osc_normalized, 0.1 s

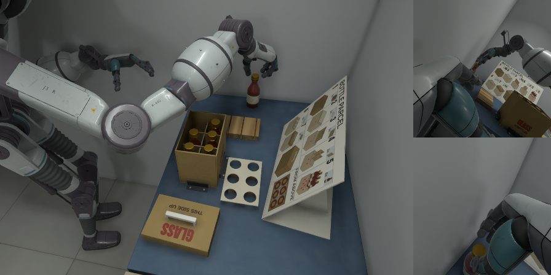R 878 -59 170, -1 33 -94, 100 -7 -4, 38, tips 21 29 153, 30 87 155, 6 87 155. L 407 45 145, 29 -91 -28, -94 -23 -24, 119, tips 21 13 152, 30 -130 154, 6 -130 154. Camera 528 -943 776, 11 69 -72, 98 -20 -3

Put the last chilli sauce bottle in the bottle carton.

[0.000, -0.001, -0.029, 0.008, -0.001, 0.005, 0.36, 0.000, 0.000, 0.000, 0.000, 0.000, 0.000, 0.000, 0.000, 0.000, 0.000, 0.001, 0.000, 0.000, 0.000, 0.000, -1.00, 0.000, 0.000, 0.000, 0.000, 0.000, 0.000, 0.000, 0.000, 0.000]
